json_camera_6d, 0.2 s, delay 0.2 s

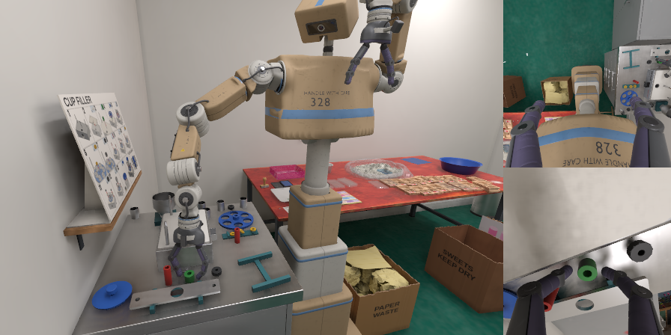R -185 313 730, -3 99 15, 98 6 -18, 44, tips 0 -31 146, 0 30 146. L 350 -259 727, 0 95 30, -97 8 -24, 126, tips 0 75 146, 0 -74 147. Base. Camera 1409, 0 -95 -30
{"right": {"position": [-0.185, 0.313, 0.730], "rotation": [0.182, -0.140, 0.973, 0.983, 0.058, -0.176], "gripper": 0.044, "thumb": [0.000, -0.031, 0.146], "index": [0.000, 0.030, 0.146]}, "left": {"position": [0.350, -0.259, 0.727], "rotation": [0.253, 0.293, -0.922, -0.967, 0.077, -0.242], "gripper": 0.126, "thumb": [0.000, 0.075, 0.146], "index": [0.000, -0.074, 0.147]}, "base": [0.000, 0.000, 0.000]}

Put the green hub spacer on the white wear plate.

{"right": {"position": [-0.184, 0.313, 0.730], "rotation": [0.183, -0.140, 0.973, 0.983, 0.058, -0.176], "gripper": 0.029, "thumb": [0.000, -0.022, 0.146], "index": [0.000, 0.022, 0.146]}, "left": {"position": [0.350, -0.259, 0.727], "rotation": [0.253, 0.293, -0.922, -0.967, 0.077, -0.241], "gripper": 0.126, "thumb": [0.000, 0.075, 0.146], "index": [0.000, -0.074, 0.147]}, "base": [0.000, 0.000, 0.000]}
